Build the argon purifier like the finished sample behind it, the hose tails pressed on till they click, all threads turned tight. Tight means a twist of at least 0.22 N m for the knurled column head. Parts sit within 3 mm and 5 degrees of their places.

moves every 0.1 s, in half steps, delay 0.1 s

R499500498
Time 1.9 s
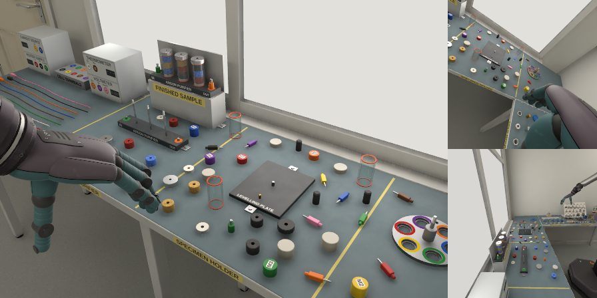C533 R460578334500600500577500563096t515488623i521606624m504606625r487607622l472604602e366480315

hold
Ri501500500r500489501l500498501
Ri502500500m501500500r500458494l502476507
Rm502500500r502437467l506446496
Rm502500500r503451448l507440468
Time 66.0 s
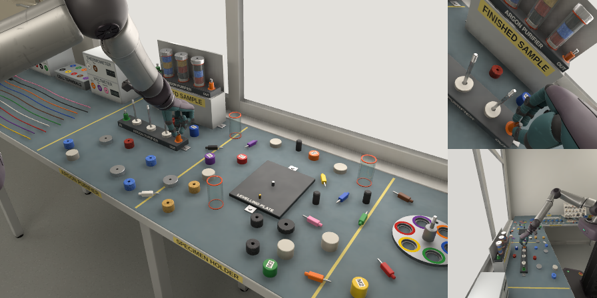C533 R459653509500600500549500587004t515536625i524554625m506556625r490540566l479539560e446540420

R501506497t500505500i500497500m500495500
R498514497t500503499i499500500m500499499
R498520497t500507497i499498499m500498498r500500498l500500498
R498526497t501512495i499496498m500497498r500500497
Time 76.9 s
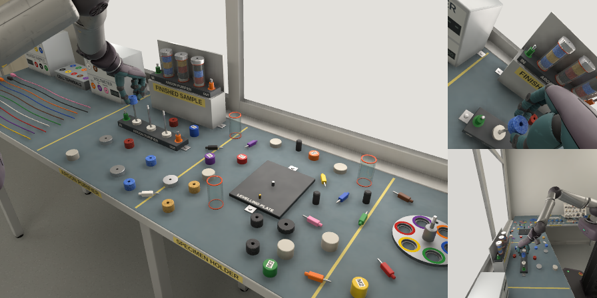C533 R422640539500600500561500579023t515526624i524564626m507564625r490544556l478542551e433539447

R498568497
R500568496e507554517
R500558496
R499544498t502512497i499493498m499496499
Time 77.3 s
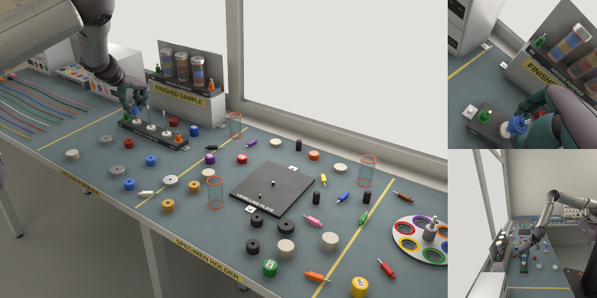C533 R422651539500600499561500579023t515526624i524564626m507564625r490544556l478542551e433546450

R501528497t501504499i500498499m500499499
R499514498t500499500i500501500m500501500
Rt500497500i500503500m501503500
Rt500495500i500505500m500505500
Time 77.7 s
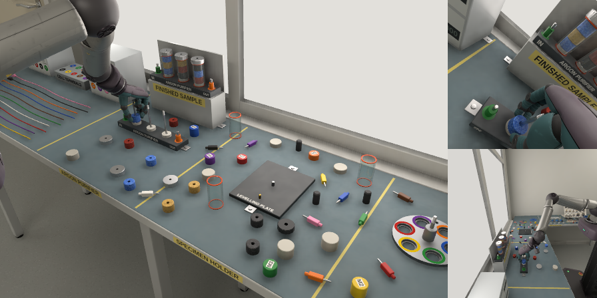C533 R422655539500600500561500579026t515524624i524565626m506565625r490544556l478542551e434549451

Rt500493500i500510500m500508500r500498504l501498502
Rt500497500i500507500r500499503l500499503
Ri500503499r500498506l501498505
Rt500501500l500499503
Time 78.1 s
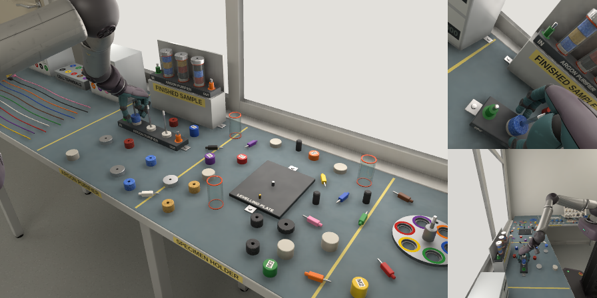C533 R422656539500600500561500579040t515519624i524574626m507573625r490542559l478541554e434549451

R501490497t500501500i500499500r500500504
R501472497r500500502l500500502
R501442497r500500502
R501410497
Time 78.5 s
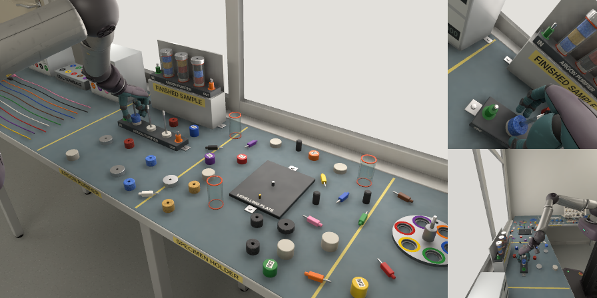C533 R422655539500600500561500579039t515520624i524573625m507573625r490541563l478539556e434548450

R507388487500504500500r500500502l500500502e497424463
R517380468500508500500r500499501
R535400439500516500500r500499501l501500501
R553436411500524500500
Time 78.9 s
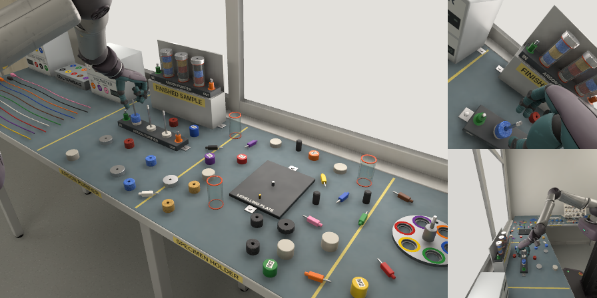C533 R423637537500600500563500578038t515520624i524573626m507573625r490541565l478539559e433534443

R568474391500530500500e520454420
R575496380500534500500e524470420
R578506377500534500500e524476420
R577510375500534500500e522478419
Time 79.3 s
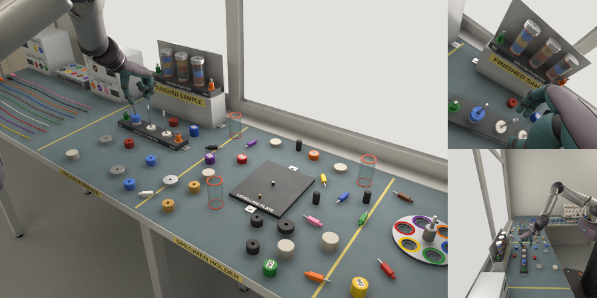C533 R433632521500600500574500567038t515520624i524573626m507573625r490540566l479539559e436527430

R577510375500534500500e517480420
R577512375500534500500e514482422
R577510375500534500500e511484421
R575510376500534500500e509484422
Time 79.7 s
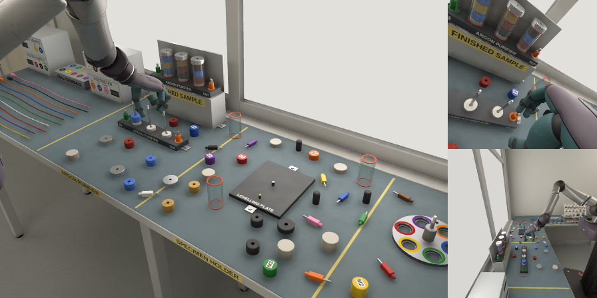C533 R446634501500600500586500552038t515520624i524573626m507573625r490540566l479539559e439524417

R577510375498536501500e507488423
R577510375498536501500
R578510377500536500500
R575510376500534500500e499492428
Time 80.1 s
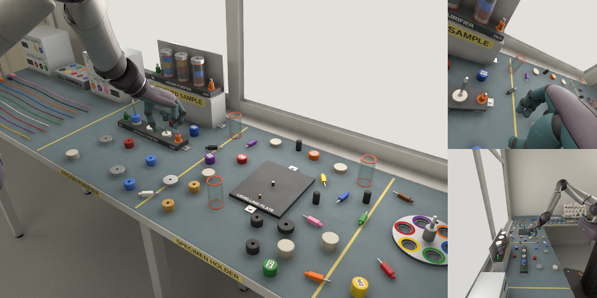C533 R458636482500600500594500534038t515520624i524573626m507573625r490540566l479539559e440522405

R575512376500534500500e499494428
R575512376500534500500e497498429
R577512375500534500500e494498435
R578510377500534500500e493500438
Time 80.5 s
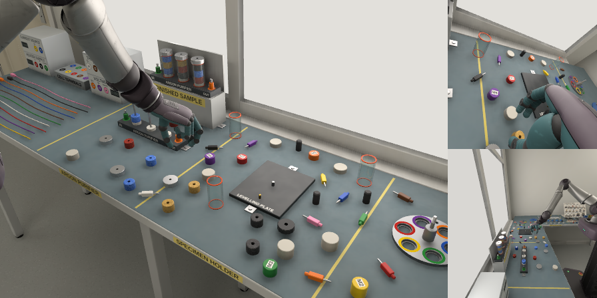C533 R470638463500600500599500516038t515520624i524573626m507573625r490540566l479539559e439521394

R578510377499534498500e492500440
R575510376499534498500e493504442
R575510376500534500500e493506447
R575510376500536500500e494508448
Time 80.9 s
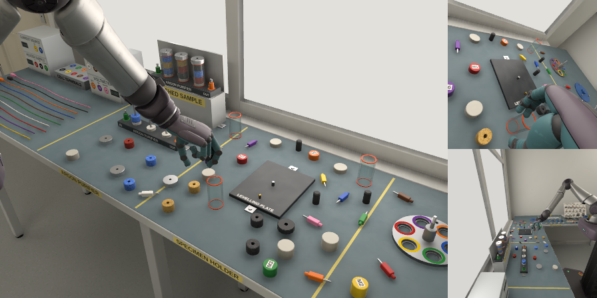C533 R483640443500600500600500498038t515520624i524573626m507573625r490540566l479539559e438521384

R576510378500536500500e494510453
R576510378500534500500e496514456
R576510378500534500500e496516461
R575510376499534498500e498516464
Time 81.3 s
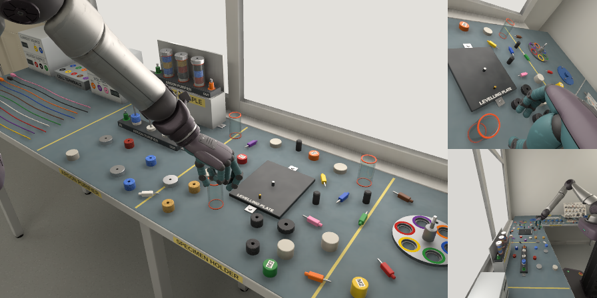C533 R495642424500600501598501479038t515520624i524573626m507573625r490540566l479539559e437523377

R572520382499534498500e505528468
R566538392499530498500e514542472
R550554417500524500500e522554478
R532562446e524558486
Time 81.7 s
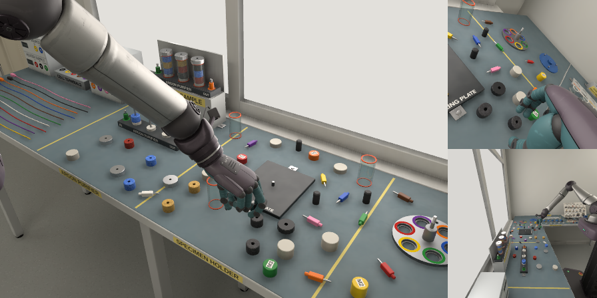C533 R506645406500600500592500462038t515520624i524573626m507573625r490540566l479539559e439529372

R513552474
hold
R499514498
hold
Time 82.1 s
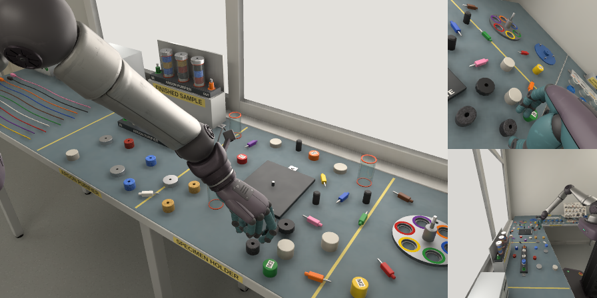C533 R509653401500600501591501458038t515520624i524573626m507573625r490540566l479539559e441534371

hold
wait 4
R497496502
hold
hold
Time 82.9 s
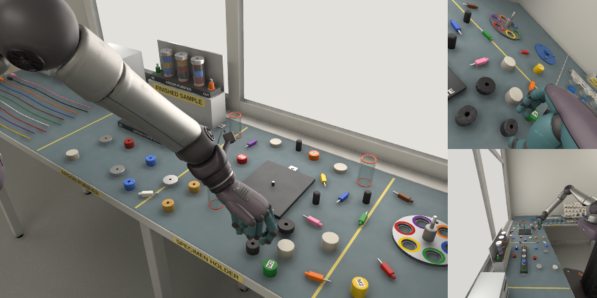C533 R509654401500600500591500458038t515520624i524573626m507573625r490540566l479539559e441534371

R496498500
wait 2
R500516500
R503532498
R503548498
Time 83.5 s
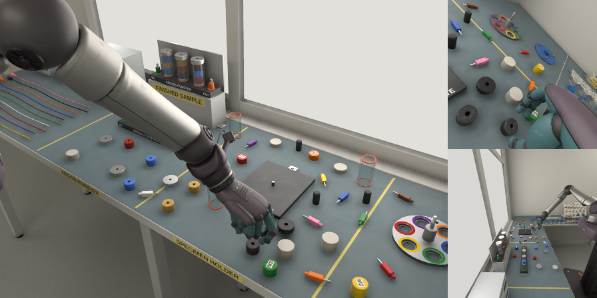C533 R509655401500600500591500458038t515520624i524573626m507573625r490540566l479539559e442536371

R502548499t500505500i500494500m500495500
R497538499
R497522499t500505500i500494500m500495500
Rt500504500i500494500m500495500
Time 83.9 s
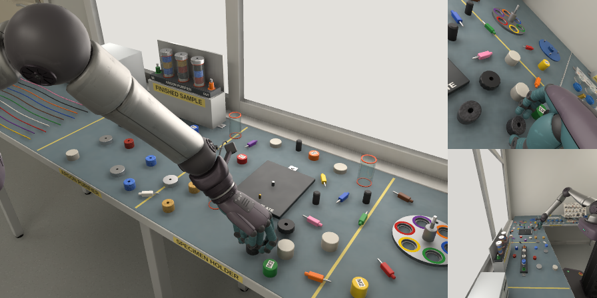C533 R510662401500600500591500458029t515524624i524568626m507569625r490540566l479539559e444541372

R498502501t500504500i500494500m500495500
Rt500499500i500499500m500495500
Rt500503499i499497499m500499500
Rt501510498i499495499m500498499r500500499l500500499
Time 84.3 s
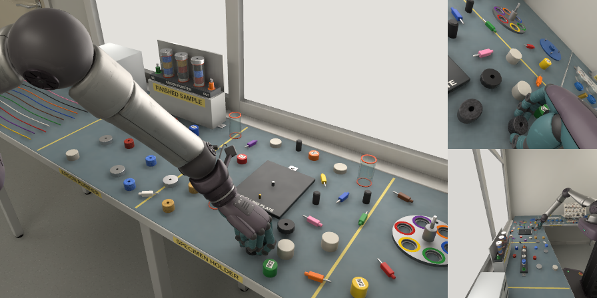C533 R510662401500600500591500458025t515524625i524564626m507565625r490540566l479539559e444541372

Rt501513497i499495498r500500497l500500497
Rm499497498
Rt501512497i499494498m499496498r500500497l501500497
R497490499i499493498m500495498r500500497
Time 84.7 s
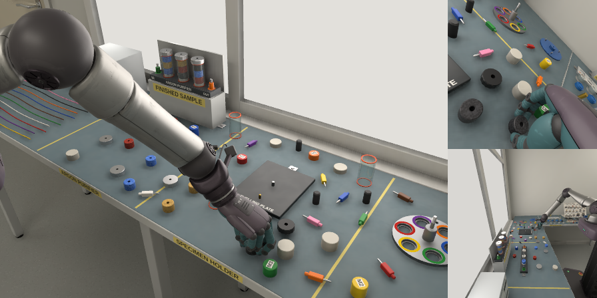C533 R510663401500600500591500458023t515527624i524564625m506565625r490540563l479540556e444541372

R498472501l500501498
R493444508r500500497l500500498e486460499
R485416522t502512497i499492498l500500498e476438502
R471404543500492500500r500501497l500501498e470426508
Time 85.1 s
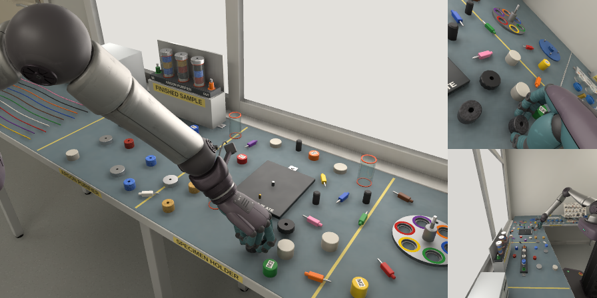C533 R510658402500600501591500458023t514527624i524564625m507565625r491540560l479540554e442536372

R455408571500478500500e469426515
R441428595498466501500e474436524
R431448611500462500500t502513497m499494498r499501499l500501499e484452529
R426466619500462500500i498492498e493466536
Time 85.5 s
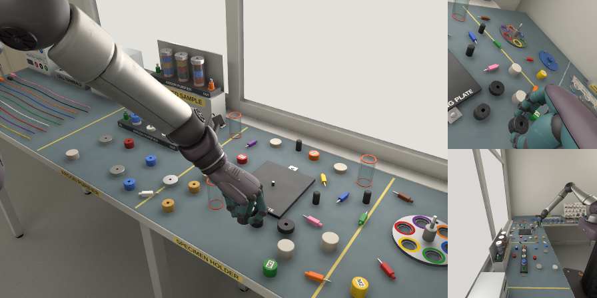C533 R503645413500600500595500468023t515527624i525564625m507565625r491541557l479541552e438526375

R427474623500462500500r499501499e497474540
R425478624500462500500t502514497r500501499e499480544
R425478624500462500500e500484546
R424478622500462500500r500501499e501486547
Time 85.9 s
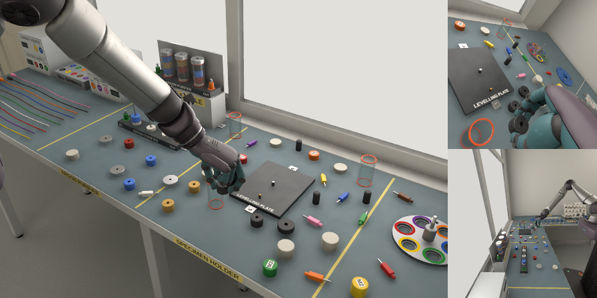C533 R492640432500600500599500489022t515527624i524564626m506564625r490542556l478542551e437522382

R426478621500462500500t502515496e502488549
R426478621500462500500i498491497e503490551
R427478623500462500500e503492555
R424478622500462500500e503492558
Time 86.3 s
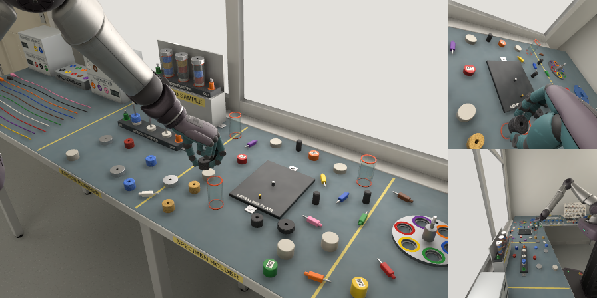C533 R481637451500600500600500509022t515527624i524564626m506564625r490543556l478542551e438520390

R424478622501462502500e502494561
R424478622501462502500e502496561
R424478622501462502500e501500564
R427476623502462499500e499502564
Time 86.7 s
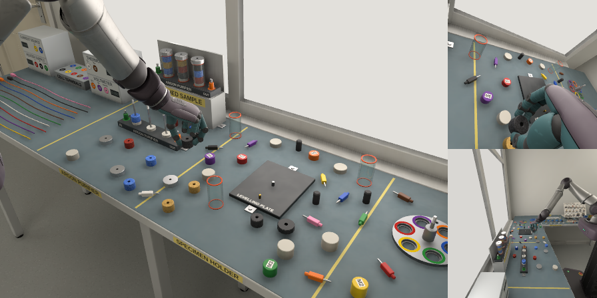C533 R469634471500600500596500530022t515527624i523564625m506564625r490543556l478542551e438519399

R427478623502462499500e498504567
R427478623502462499500e497506568
R424478622500462500500e496508571
R426478621500462500500e494510572
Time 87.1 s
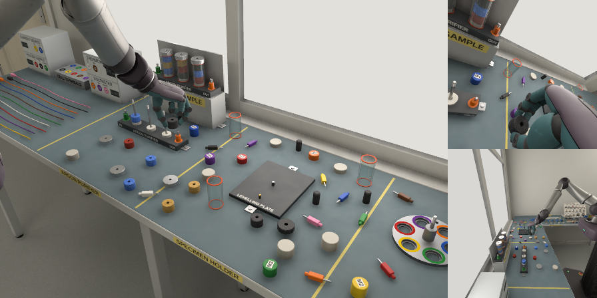C533 R458631490500600500587500549022t515527624i523564625m506564625r490543556l478542551e438520410

R426476621500462500500e492512573
R426478621500462500500e491514571
R426476621501462502500e490518572
R429488615503464501500e492526573
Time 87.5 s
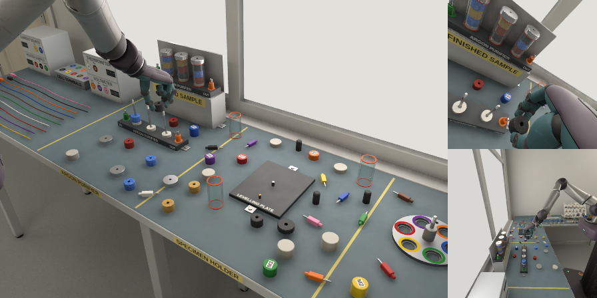C533 R446627510500600499575500566022t515527624i523564625m506564625r490543556l478542551e436522422

R437510604503466501500e495538574
R451530580502474499500e501546564
R468544550
R483540523
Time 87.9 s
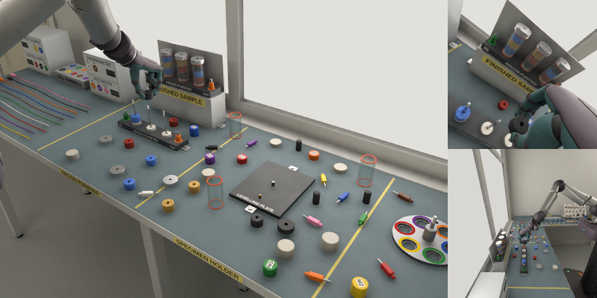C533 R436629526500600500563500578022t515527624i523564625m506564625r490543556l478542551e436528432

hold
hold
hold
R501500497
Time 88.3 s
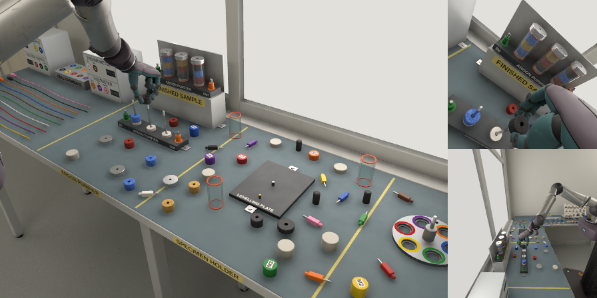C533 R435633528500600500562500579022t515527624i523564625m506564625r490543556l478542551e436530434

hold
hold
R501498497501500502500
Rt501515496i499491498
R499500498502500503500
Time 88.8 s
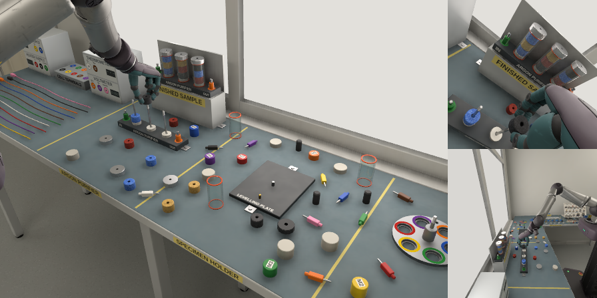C533 R435634528500600500562500579022t515527624i523564625m506564625r490543556l478542551e436530434

R499504498
R499508498
R501510497
R501512497
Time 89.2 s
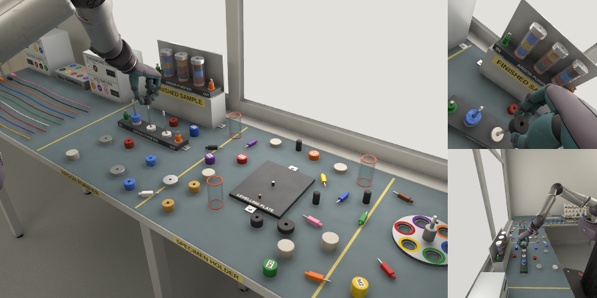C533 R435634528499600501562500579022t514527624i524564626m506565625r490543556l478542551e437531434

R499514498
R498514497
R498514497
hold
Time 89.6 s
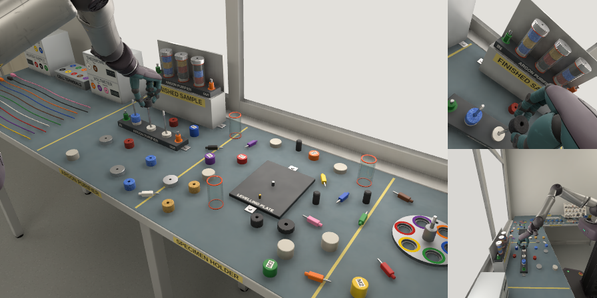C533 R435637528498600501562500579022t514527624i524564626m506565625r490543556l478542551e437533434

hold
hold
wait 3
R500500496
hold
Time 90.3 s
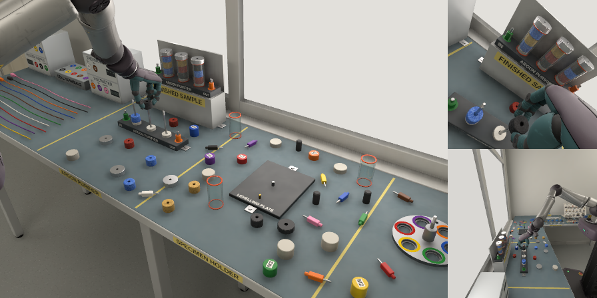C533 R435638528499600501562500579022t514527624i524564626m506565625r490543556l478542551e437533435

hold
hold
R501510497
R501524497
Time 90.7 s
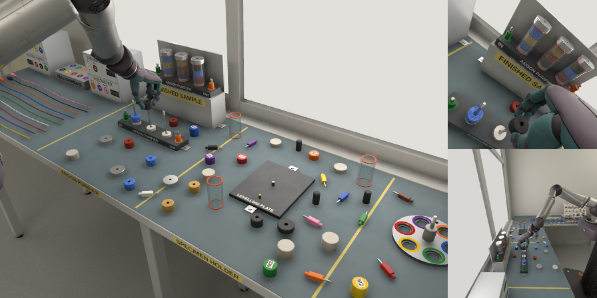C533 R435638528499600501561500579022t514527624i524564626m506565625r490543556l478542551e438533435

R501544497
R500560496e514550513
R500568496
R500570496
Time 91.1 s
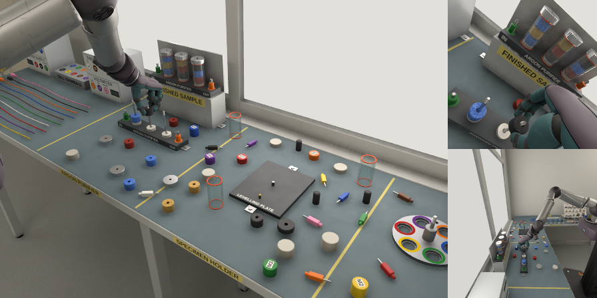C533 R435646528498600501561500579022t514527624i524564626m506565625r490543556l478542551e439540436

R501558497
R501546497t502511497i499493498m501496499
R501528497t501504499i500498499m500499499
Rt500499500i500501500m500501500
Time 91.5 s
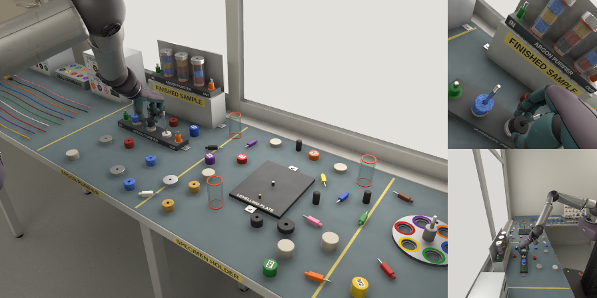C533 R435655528498600501562500579023t514527624i524564626m506565625r490543556l478542551e440546439

Rt500497500i500503500m499503500
Rt500495500i499505500m500505500
Rt500493500i499511499m500508500r500500503l501498502
R499500498t501496500i500507499m500505500r500499504l500499503
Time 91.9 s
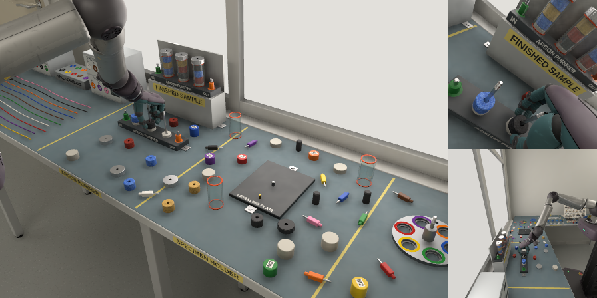C533 R435656528499600501562500579034t514521624i524571626m506571625r490543556l478541552e440547439

Ri500503500m500502500r500498507l500498506
Rr500499504
R499488498m501500500r500501503l500500503
R499470498r500500502l501500502
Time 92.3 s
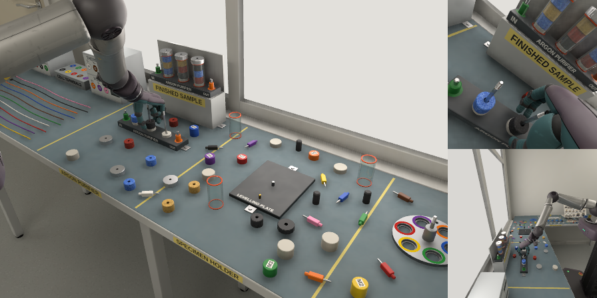C533 R435656528499600501562500579039t515520624i524574626m506573625r490541563l478540557e440547439

R499442498t500501500r500500502e496460484
R501410497e491436475
R505394502500502500500r500499501l500500501e485426474
R514392508500508500500r500499501e480430481
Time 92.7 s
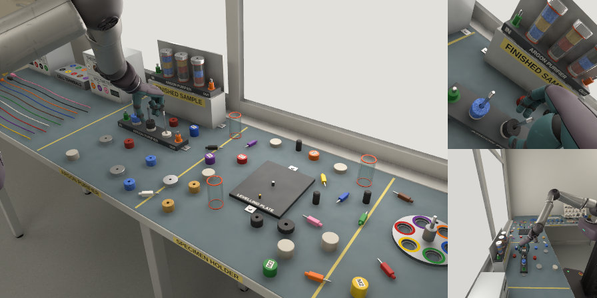C533 R436644528499600501562500579038t515520624i524574626m507573625r490541565l479539559e439538436

R518414515500518500500r500499501
R520444519500532500500
R519472517500542500500
R520488516500548500500
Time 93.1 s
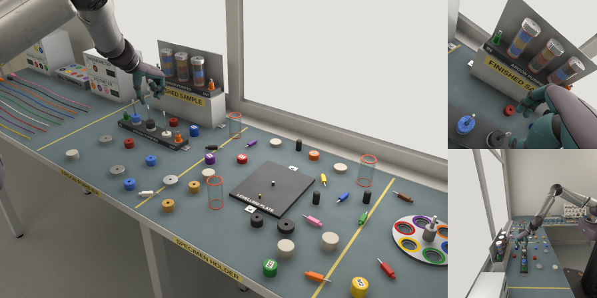C533 R439634531499600501572500570038t515520624i524574626m507573625r490540566l479539559e436532437

R523498517500550500500
R524504519499550498500
R525506520499550498500
R526510522499550498500
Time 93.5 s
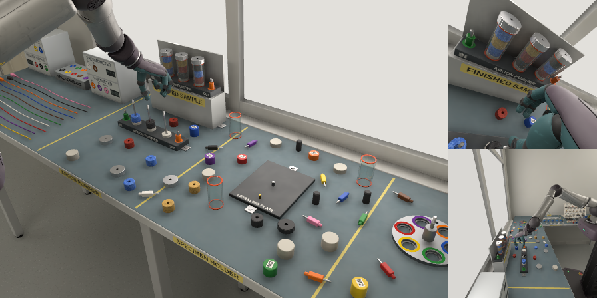C533 R442634534499600501588500548038t515520624i524574626m507573625r490540566l479539559e433535444

R526512522500550500500
R526514522500550500500
R525514520497550499500
R522516520497550499500
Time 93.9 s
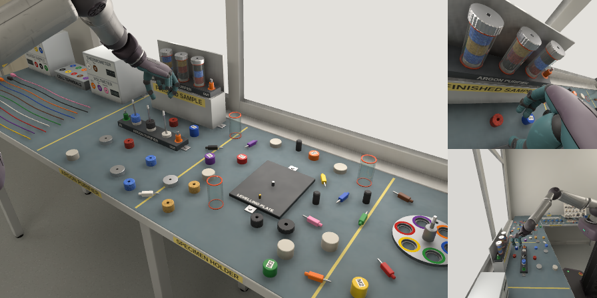C533 R447636538499600501598500522038t515520624i524574626m507573625r490540566l479539559e429540452

R520518516499550498500
R519520514499550498500
R519534514499544498500
R520560516500532500500
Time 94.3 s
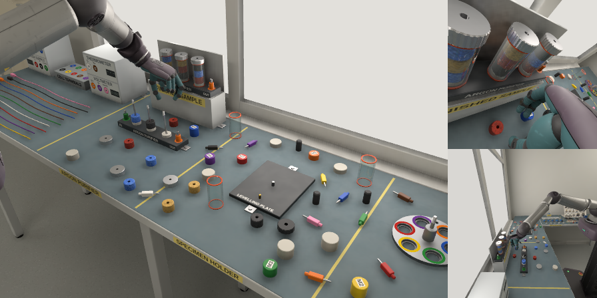C533 R450640541500600500600500495038t515520624i524574626m507573625r490540566l479539559e425548460

R519578514500520500500
R514580508
R506562503
R502536499
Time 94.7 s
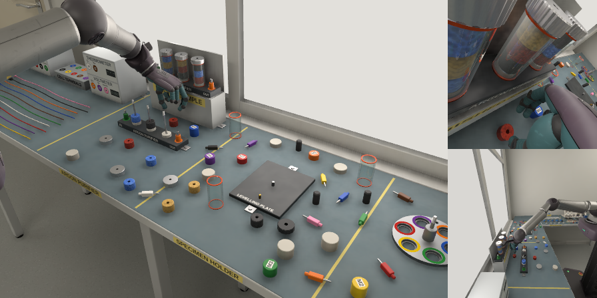C533 R453652543500600500599500486038t515520624i524574626m507573625r490540566l479539559e422559465

hold
hold
hold
hold
R496514493
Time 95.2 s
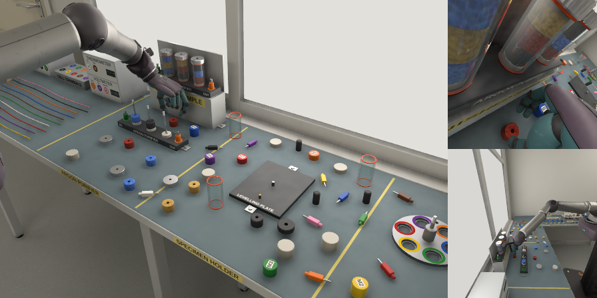C533 R453654543500600500599500486038t515520624i524574626m507573625r490540566l479539559e421561466

R492530490
R492546490
R494548494t500505500i500494500m500496500
R498536497
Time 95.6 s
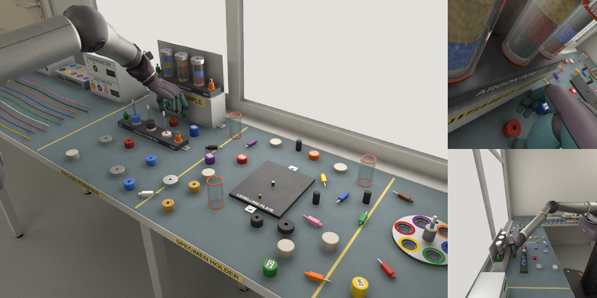C533 R452658543500600500599500486038t515520624i524574626m507573625r490540566l479539559e421563466

R498522497i500494500m500496500
Rt500504500i500494500m500496500
Rt500504500i500494500m500496500
Rt500501500i500498499m500496500
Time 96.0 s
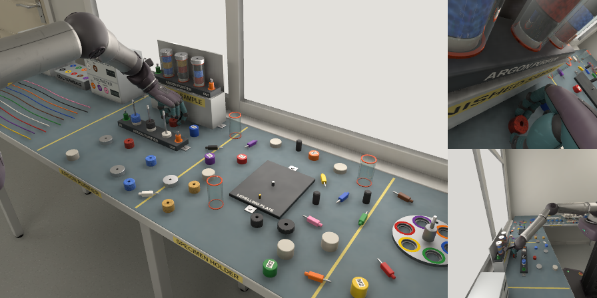C533 R452662543500600500599500486026t515526624i524566626m507567625r490540566l479539559e421566467

Ri500497499m499500500
Rt501507498i499495499m500499499l500500499
Rt501513497i499493499m500496499r500500497l500500497
Rt501516496i499492498m500494498l501500497
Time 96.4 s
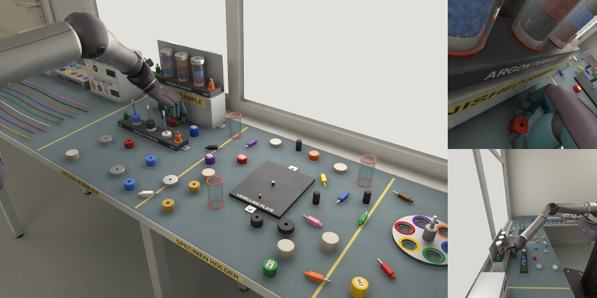C533 R452663542500600500599500486024t515526624i524564626m506566625r490540566l478539559e421566467

Rr500500497
R501490497i498491497m499493497r500500497l501501498
R501472497l500500498
R501442497t503515497m500494498r500500497l500500498
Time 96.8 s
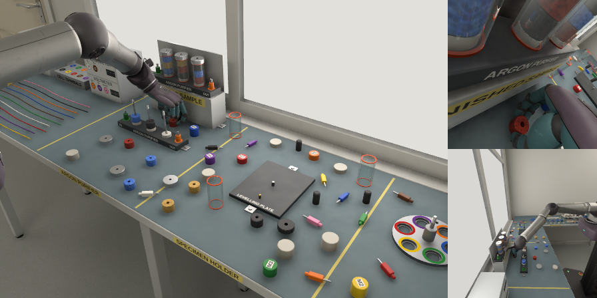C533 R452662542500600500599500486022t514527624i524563626m506565625r490540561l479540555e421565467

R499408498t503515496r500500497l500500498
R497382495
R497366490i499492498r500501498l500501498
R497370479500494500500
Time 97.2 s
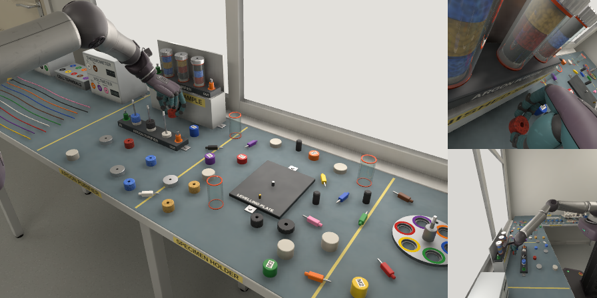C533 R451649542500600500599500486023t515527624i524564626m506566625r490540558l479540553e423554464

R497388465500484500500
R495416455500472500500i499491497r499501499l500501499
R495440446500462500500e538426424
R494458439500454500500
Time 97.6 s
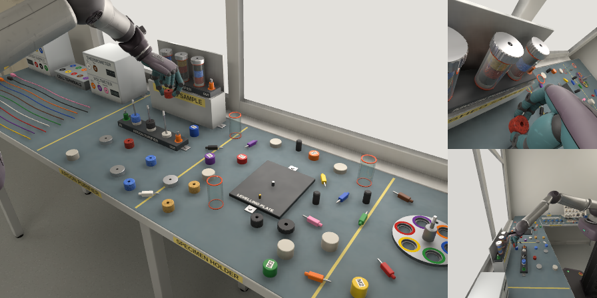C533 R451633539500600500600500493023t515527624i524564626m506566625r490541557l478541552e426543457

R493468433500450500500r500501499
R493476430500450500500
R491484430500450500500
R493496433498452501500
